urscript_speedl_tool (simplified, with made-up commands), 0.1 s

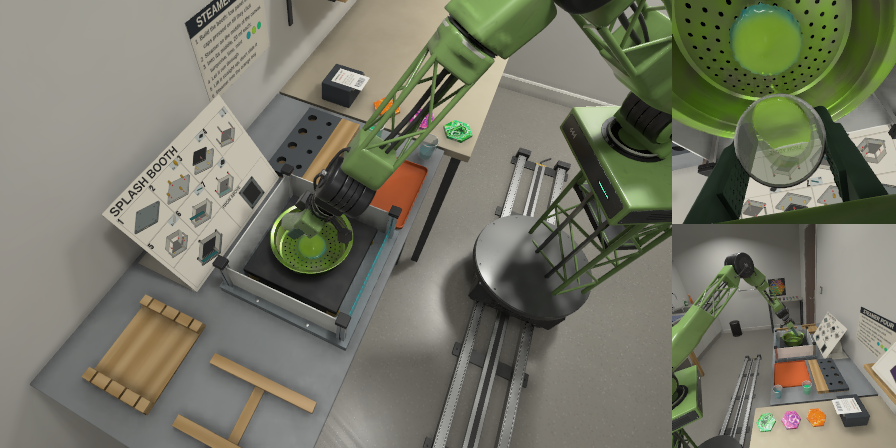R -75 775 487, -43 88 21, -43 0 -90, 53. Base. Camera 938, 1 84 54, 100 -2 0

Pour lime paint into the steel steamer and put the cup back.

speedl(in_tool([0.001, 0.000, 0.003, 0.01, 0.49, 0.01]), a=5)
rq_move(148)
set_base([0.000, 0.000, 0.00])
